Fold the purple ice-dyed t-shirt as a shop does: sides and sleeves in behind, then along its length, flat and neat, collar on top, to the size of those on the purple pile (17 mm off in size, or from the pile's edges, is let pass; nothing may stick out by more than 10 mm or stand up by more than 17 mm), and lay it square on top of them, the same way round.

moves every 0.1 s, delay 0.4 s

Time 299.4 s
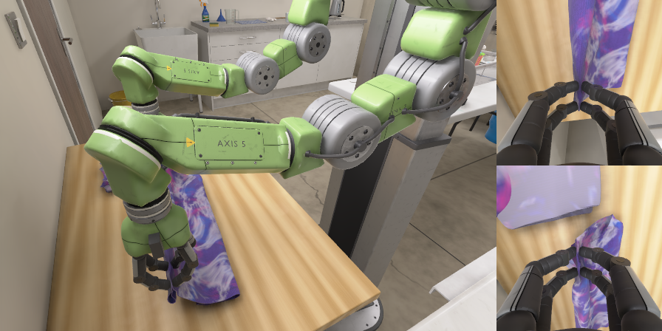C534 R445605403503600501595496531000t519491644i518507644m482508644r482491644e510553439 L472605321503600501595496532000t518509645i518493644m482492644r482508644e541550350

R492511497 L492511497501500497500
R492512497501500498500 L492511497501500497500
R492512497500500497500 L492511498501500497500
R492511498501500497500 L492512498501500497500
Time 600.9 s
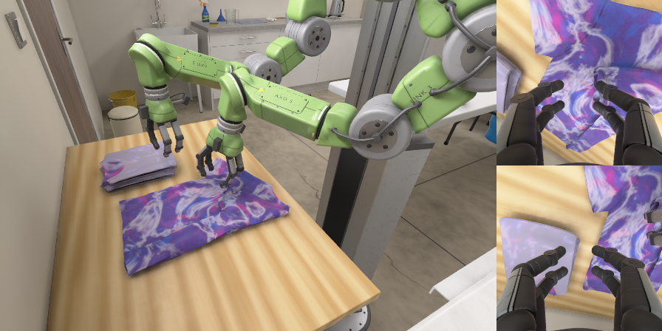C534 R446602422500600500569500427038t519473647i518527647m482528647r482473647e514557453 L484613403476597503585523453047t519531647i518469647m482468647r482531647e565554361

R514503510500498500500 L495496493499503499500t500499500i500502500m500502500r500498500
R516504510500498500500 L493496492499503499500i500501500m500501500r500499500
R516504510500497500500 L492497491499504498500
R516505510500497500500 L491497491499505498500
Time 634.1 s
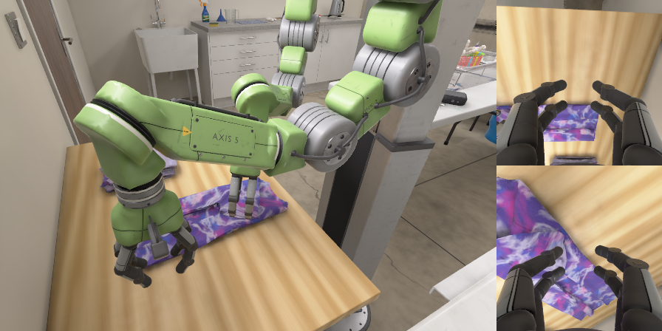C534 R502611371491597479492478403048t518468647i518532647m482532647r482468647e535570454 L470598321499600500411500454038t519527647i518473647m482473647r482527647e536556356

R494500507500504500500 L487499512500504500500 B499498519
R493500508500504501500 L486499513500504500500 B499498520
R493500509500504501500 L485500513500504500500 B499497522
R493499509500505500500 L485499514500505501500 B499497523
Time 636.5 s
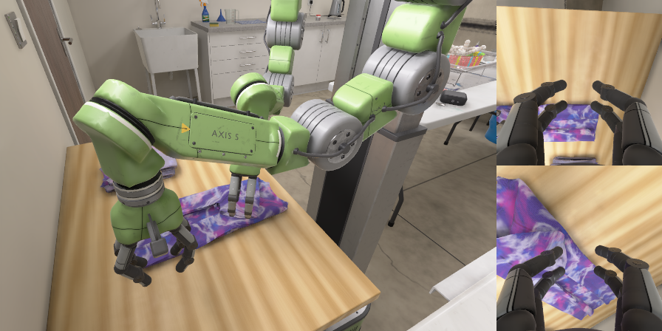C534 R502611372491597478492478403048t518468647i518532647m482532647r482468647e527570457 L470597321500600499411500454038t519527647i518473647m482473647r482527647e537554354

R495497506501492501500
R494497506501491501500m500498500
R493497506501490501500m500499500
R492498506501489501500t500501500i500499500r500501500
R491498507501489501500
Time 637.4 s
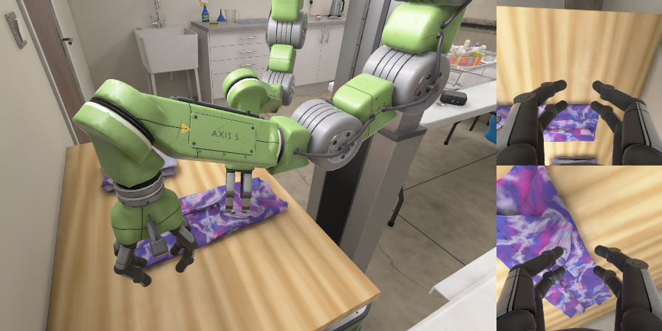C534 R498610375494598479510479403046t518469647i518531647m482531647r482469647e527570458 L470597321500600499411500454038t519527647i518473647m482473647r482527647e537554354

R486497506501486502500m500499500 L500499501
R485498506501486502500t500501500i500499500r500501500 L498500503
R484498506502485501500 L495501505t500499500i500501500r500499500
R483498506502485501500t500504499i500494499m500494499r500506499 L493502506
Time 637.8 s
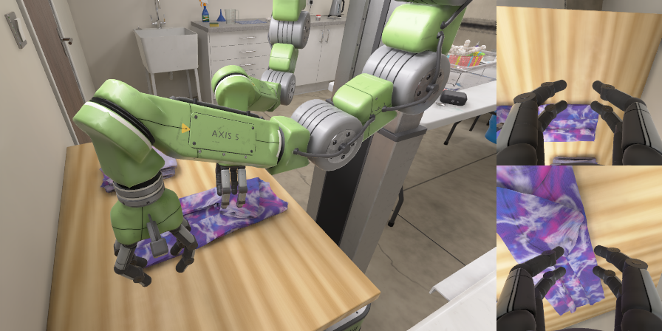C534 R494609377496598480528481406045t518470647i518530647m482530647r482470647e527569458 L470597321500600499411500454038t519527647i518473647m482473647r482527647e537554354

R482498505502485502500t500501500i500498500m500499500r500502500 L492502507m500501500
R482499505502484502500t500504499i500495499m500494499r500505499 L492503508
R481499505502484502500t500500501i500499500m500499500r500500501 L491503509
R480499504502484502500i500501500m500501500r500499500 L490503509
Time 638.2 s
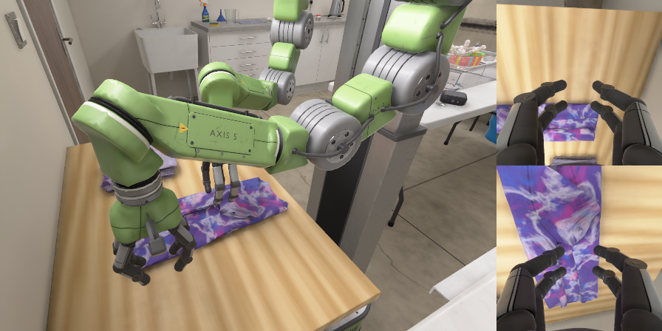C534 R487608380498598481547484413043t518471647i518530647m482529647r482470647e526568456 L469598322500600499411500454038t519527647i518473647m482473647r482527647e536554354

R480499503502484502500i500500501m500501500r500500501 L490504509t500499500i500502500m500501500r500498500
R479500502502483502500i500501500m500501500r500499500 L490503509i500501500r500499500
R479500502502483502500t500501499i500499500r500501500 L490504509i500502500m500501500r500498500
R479501501502484502500 L490504509i500501500r500500499
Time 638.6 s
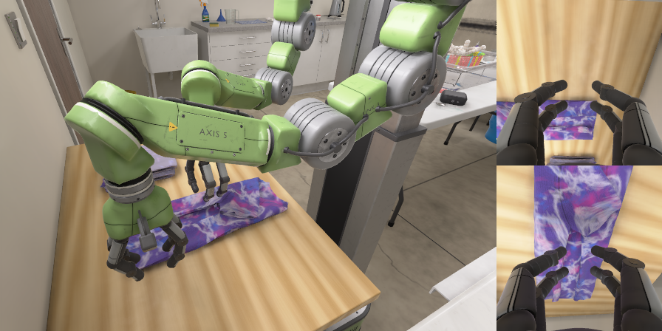C534 R479608381501599483565487426035t518474646i518526646m482525646r482475646e523566452 L465599324500600499411500454036t519526647i518474647m482474647r482526647e534554355

R478501500501484502500t500502500 L490505510t500499500i500502500m500501500r500498500
R478501500501484501500t500505499i500494499m500494499r500506499 L491506510i500500499r500500499
R479501500502483502500t500501500i500499500m500499500r500501500 L490506510i500501500m500501500r500499500
R479502499502483502500t500503499i500495499m500495499r500506499 L491507510i500499500
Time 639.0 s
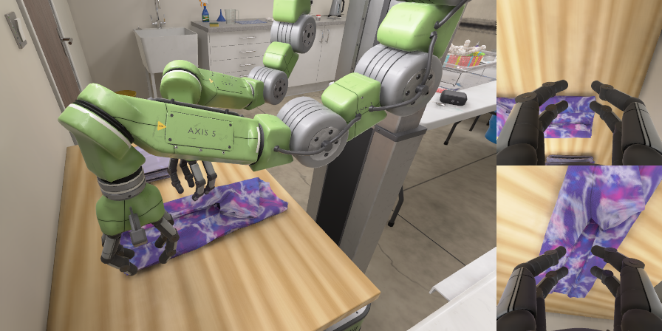C534 R470608382502599486582490443037t518473647i518526646m482526646r482474647e518564448 L460601328500600499411500454034t519525647i518475647m482474647r482525647e531553355

R479503497502484502500t500499500i500500501m500501500r500500501 L491506509i500501500m500501500
R479503496502485502500t500499501i500501501m500501501r500499501 L492507509t500499500
R480503497501485502500t500499501i500501501m500501501r500499501 L492506509t500499500
R481503496501485502500i500501500r500499500 L493508509t500496499i500506499m500506499r500494499
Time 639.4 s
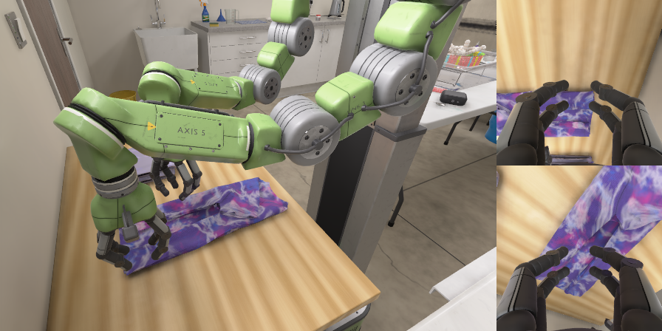C534 R461609382503599489593493464030t518477646i518523646m482523646r482477646e512561443 L456604332500600499411500454032t519524647i518476646m482475647r482524646e528553356

R482504496501485502500i500499500r500501500 L493507509t500499500i500501500m500501500r500499500
R483504495502485502500t500501500i500500499r500500499 L494508509t500497499i500504499m500505499r500495499
R483504495502486502500i500499500m500499500r500502500 L494507508t500501500i500499500m500500501r500500501
R484504494501487502500t500501500r500501500 L495508507i500498500m500499500r500501500
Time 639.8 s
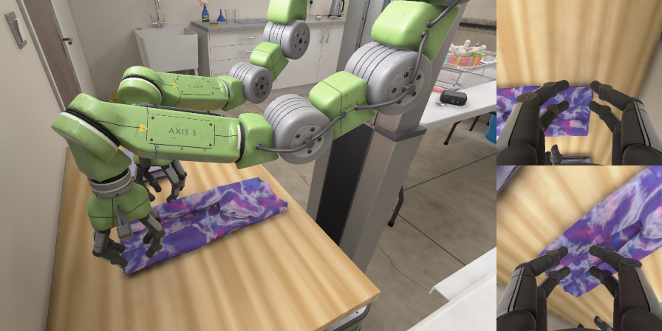C534 R452610380503600492599495486031t518476647i518523647m482524647r482477647e505559438 L452607335500600499411500454031t519524646i518477646m482476647r482524647e526553357

R484504494501487501500t500501500r500501500 L496508507i500499500m500499500r500501500
R486505494501487501500m500499500 L496507508t500500501i500499501m500499500r500501500
R487504493501488502500t500501500i500499500r500501500 L497507507
R488505493501489502500m500499500 L497507506t500498499i500504499m500505499r500495499
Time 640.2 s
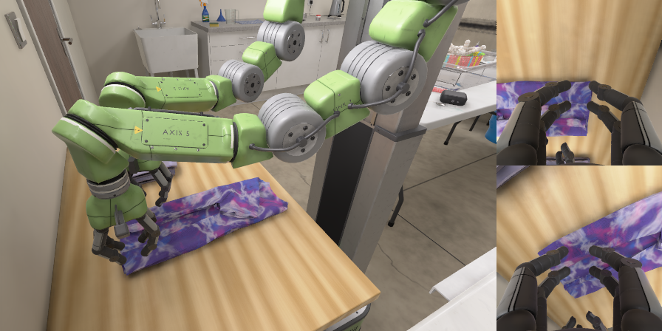C534 R444613378503600496600498507030t518477647i518523646m482523647r482477647e499556433 L449610339500600499411500454025t519521646i518480646m482480646r482520646e523553358

R489504493501489501500 L497506506t500499500i500501500m500500501r500501500
R490504494501490501500 L498506505m500499500r500501500
R491504495500491501500t500501500i500499500m500499500r500501500 L499506505t500501501m500499501r500501501
R493504495500491502500r500501500 L499505504t500500501m500499500r500501500
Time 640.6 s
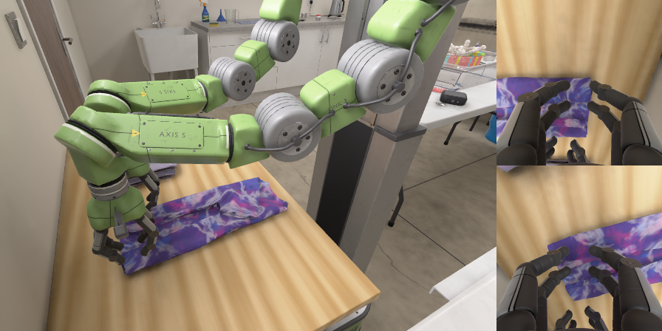C534 R438615375502600498597499525029t518478647i518522647m482522647r482478647e494553429 L447614341500600499411500454028t519522647i518478647m482479646r482521646e522553359

R494503495500493501500r500500499 L499504504
R497501497500496501500r500499500 L500502503501500500500t500499500
R499500500r500499500
L501499500
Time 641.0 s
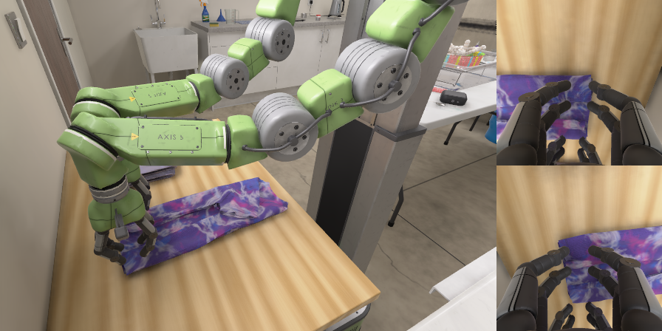C534 R433617372501600499592499539027t518478647i518522647m482522647r482479647e490551425 L445617343500600499411500454026t519521647i518480646m482479647r482521646e521553360

R501499500500500500500
hold
hold
R501501501 L501501501
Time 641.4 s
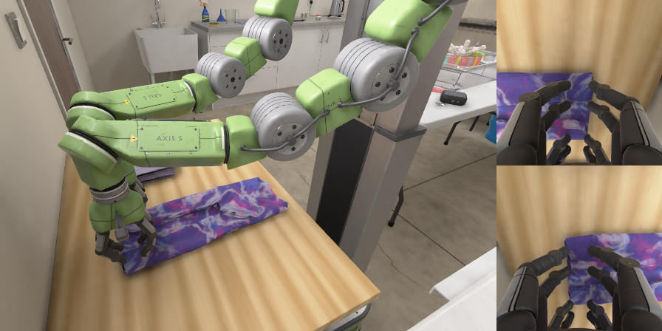C534 R431618371500600500589500546026t518479647i518521647m482521646r482479646e488550423 L445618344500600500411500454026t519521647i518479646m482479647r482521646e521553360

R501503502 L501503501
R502504502 L501504501
R502505501 L501505501
R502506501 L502506500
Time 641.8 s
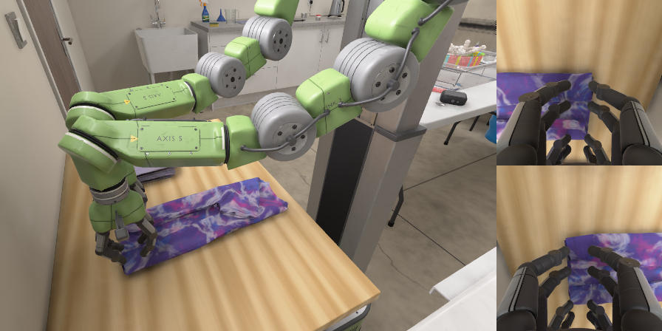C534 R431618371500600500589500546026t518479647i518521647m482521646r482479646e488550423 L445618344500600500411500454025t519521647i518479646m482479647r482521646e521553360

R502506501 L502506500
R502506502 L501505501
R502505501 L501505501
R502504501 L501504501
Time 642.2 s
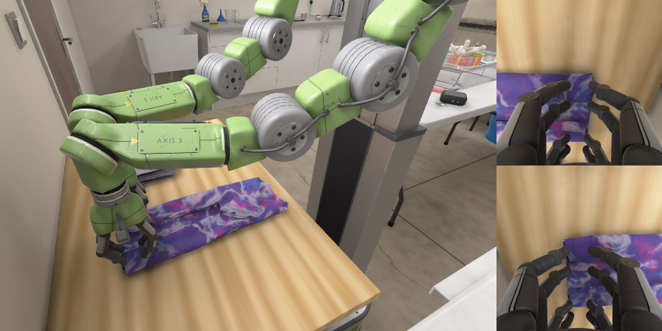C534 R431620371500600500589500546026t518479647i518521647m482521646r482479646e488550423 L445620344500600500411500454025t519521647i518479646m482479647r482521646e520554360

R502504501 L501504501
R501503502 L501503501
R501503501 L501502500
R501502501 L501502500
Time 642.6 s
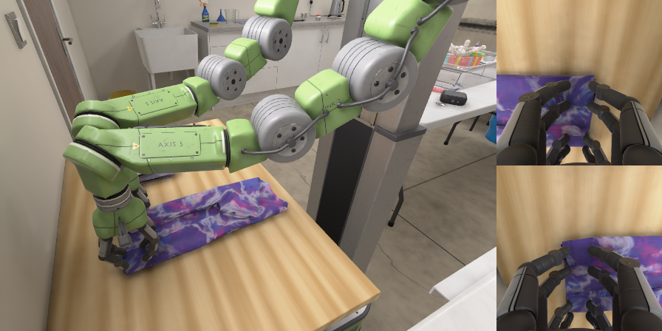C534 R432623371500600500589500546026t518479647i518521647m482521646r482479646e489551424 L445623344500600500411500454025t519521647i518479646m482479647r482521646e520554360

R501502500 L501502500
R501502500 L501503501
R501502500 L501502501
R501502501 L501502501
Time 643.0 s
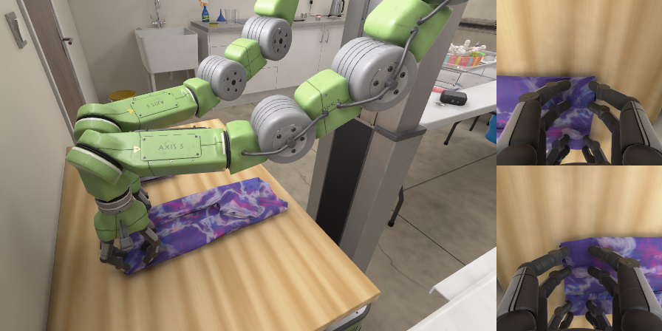C534 R432625372500600500589500546026t518479647i518521647m482521646r482479646e489552424 L445624344500600500411500454025t519521647i518479646m482479647r482521646e520555360

Rt500502500i500498500m500498500r500503500 Lt500498500i500502500m500503500r500498501
R503501502t500507498i500490497m500490497r500510497 L503501501t500496498i500505498m500506498r500496499
R504501503t500515495i500478492m500479492r500521492 L505501502t500488496i500516494m500516494r500485495
R505501503t500523489i500467483m500467483r500532483 L506501503t500479491i500528487m500528487r500472487
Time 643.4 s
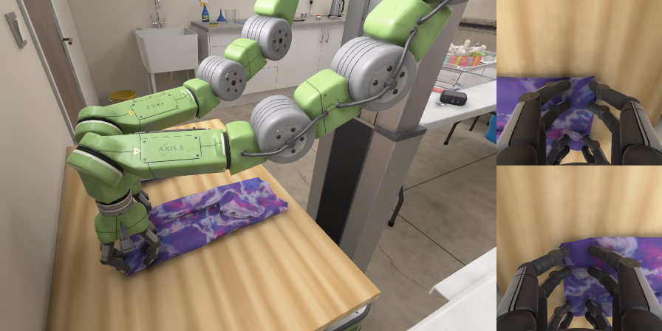C534 R432626371500600500589500546026t518479647i518521647m482521646r482479646e489552423 L445626344500600500411500454025t519521647i518479646m482479647r482521646e520555360

R506501503t500524488i500468481m500468482r500532482 L505500503t500475488i500534481m500534481r500465481
R506500502i500477486m500472484r500528484 L505499502t500480489i500527484m500527484
R504500502i500478487 L505500502t500481490
R503500502t500518490m500472483r500529483 Lt500481490m500527485r500472485
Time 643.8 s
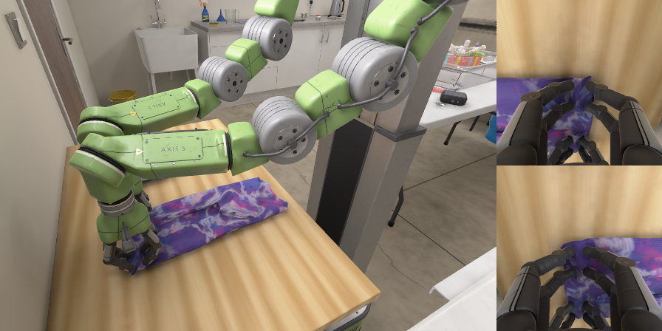C534 R433626372500600500589500546003t518489644i518508643m482509643r482491642e489552424 L446626345500600500411500454009t519513644i518488643m482488644r482513644e521555360

Ri500477486m500471482 L502500501i500527484r500472484
Rt500519490 Lt500480490m500527484
R501499501 L502500501t500480489i500528483m500528483
Rm500470482r500530482 Lr500471483
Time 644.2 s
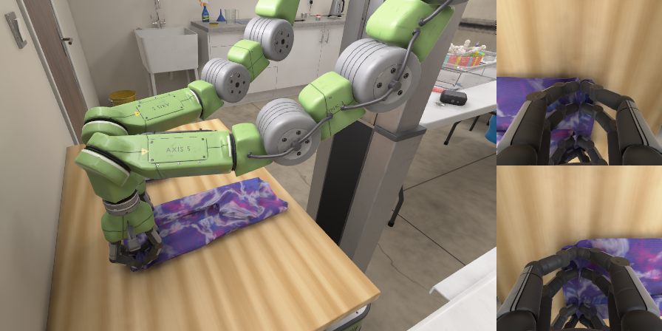C534 R434626373500600500589500546000t518493642i518502640m482508643r482492643e491554425 L447626346500600500411500454000t519508643i518493642m482493642r482509642e523556361

Rt500519489i500476485 Lt500479489i500529483
R501499500i500475485 L501499501
R501498500t500520489m500469481r500531481 Lm500529482r500470482
L501499500t500478488i500530482
Ri500475484 Li500530481
Ri500474483m500469480r500532480 Lt500478487m500530482
Rt500521488
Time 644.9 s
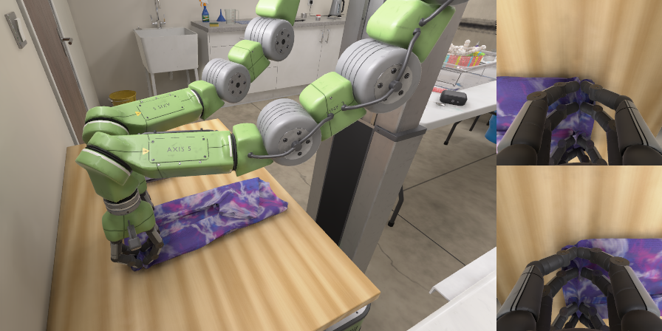C534 R435626373500600500589500546000t518493643i518503641m482508643r482492643e491554425 L448626346500600500411500454000t518508644i518493643m482493643r482509643e523557361

Rm500468480 Lr500469481
hold
R501499501 L501499501m500530481
R502496501m500468479 L502496501
R503492502i500473483 L504492502
R505489503 L504489502
R506488503 L504488503
R505487502r500533479 L505487503
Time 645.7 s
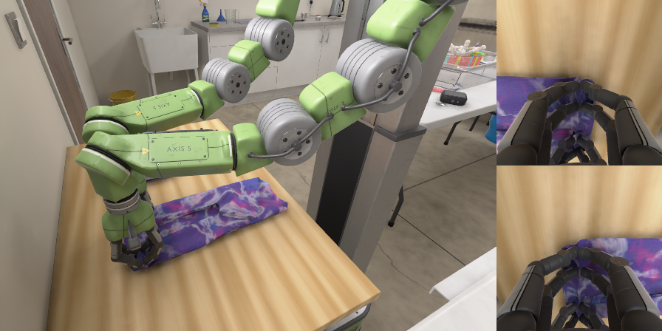C534 R435626373500600500589500546000t518493644i518503641m482507644r482492644e491554425 L448626346500600500411500454000t518508644i518493643m482493643r482509644e523556361

R505487503t500522487 L506486503
R506487503 L507486503
R507486504 L507486504
R508485504i500473482 L507486504
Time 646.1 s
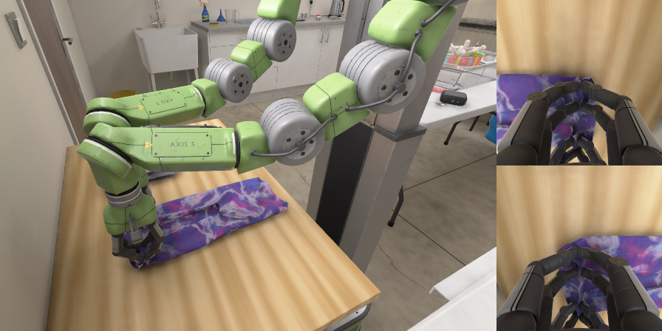C534 R436622374500600500589500546000t518493644i518502642m482507644r482492644e493554427 L449622347500600500411500454000t518508644i518493643m482493643r482509644e525557362

R508485504t500497502i500506504m500505502r500495502 L508485504
R509485505t500500502i500503504 L509484505
R510484505i500503504 L510484505
R510484505t500503500i500500502 L510484506
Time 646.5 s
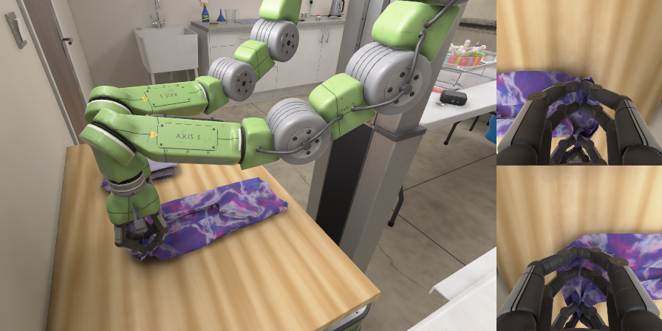C534 R439616375500600500589500546000t518493644i518503642m482507644r482492644e495554428 L451616348500600500411500454000t518508644i518493643m482493643r482509644e527557362

R511484505t500505500i500497501 L511484506
R512484506t500505500i500495500 L512484506
R509488505t500505500 L509488504
Rt500507499i500494499 L505494502
